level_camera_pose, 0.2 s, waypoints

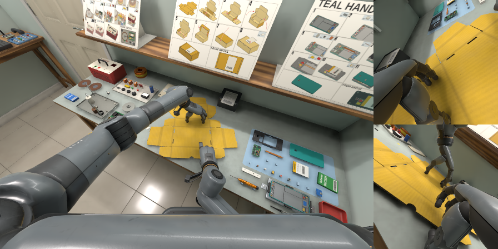R 81 656 278, 2 96 29, 3 -30 95, 29, tips 17 15 108, 27 77 109, 6 44 75, -13 40 67. L 49 652 499, 0 100 0, -100 0 -4, 74, tips 16 -3 123, 28 -95 125, 6 -91 123, -17 -94 121. Base. Head 0 54. Camera 1470, 0 81 59, 100 0 0
R520664319502596529503470595029t500500500i500500500m500500500r500500500 L512663375500600500400500496074t500500500i500500500m500500500r500500500 B500500500 E500500

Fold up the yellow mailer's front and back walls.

R519665321502598519503481598029i500501500r500499500 L511667375496600499400496496076t500501501i500502500m500497501
